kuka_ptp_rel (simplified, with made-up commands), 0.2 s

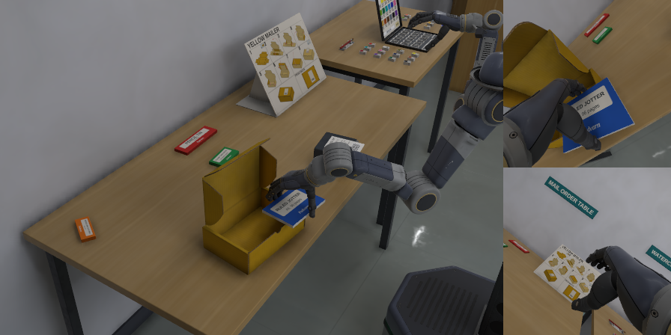R joints 30 28 30 124 66 -100 -35, 429 -330 328, 67 22 -71, 68 22 70, 83, tips 15 -2 124, 21 96 126, 4 96 125, -12 97 122, -27 93 108. L joints 46 33 6 85 29 -94 -48, 464 488 106, 4 -1 -100, -99 9 -4, 96, tips 8 12 122, 21 -104 123, 3 -105 123, -13 -111 120, -30 -108 100. Torso joints 571. Base. Camera -72 1557 1040, 44 -70 -57, -84 -54 1

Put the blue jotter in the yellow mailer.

R: GRIP(83.5)
L: PTP_REL {A1 1.17, A2 4.83, A3 0.23, A4 -7.90, A5 -0.08, A6 2.07, A7 -2.51}
L: GRIP(86.2)
